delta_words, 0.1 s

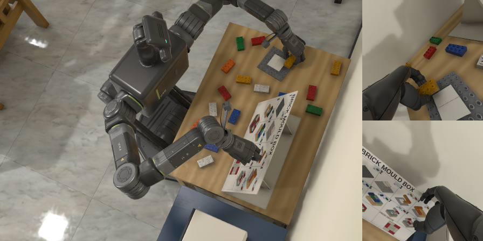R 0 1489 405, 0 100 0, 93 0 -37, 54, tips 15 12 124, 23 81 125, 6 81 125, -10 40 66, -22 39 59. L 226 1759 896, 0 100 0, -78 0 62, 25, tips 15 -26 124, 24 -66 125, 6 -67 125, -10 -42 56, -22 -42 51. Base. Camera 1801, -14 93 34, 99 15 0

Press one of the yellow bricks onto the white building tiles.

R right 0 close 1t500500500i500500500m500500500r500500500l500500500 L right 1 down 2 tipaway 0 close 15t504466486i498517494m499517493r500501501l501500500 B500500500
